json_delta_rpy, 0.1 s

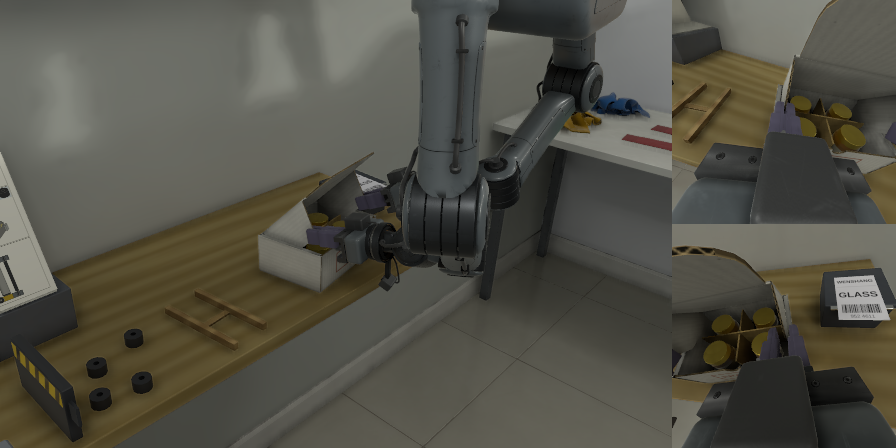R 320 -104 114, 90 0 -44, 0 -100 0, 16. L 322 80 113, 98 0 -20, 0 -100 0, 3. Base. Camera -240 935 660, 46 -76 -46, -85 -53 3

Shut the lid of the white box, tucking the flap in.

{"right": {"position": {"x": -12.2, "y": 2.6, "z": 9.8}, "rotation": {"roll": -0.1, "pitch": 1.0, "yaw": 1.0}}, "left": {"grip": 0.06}}
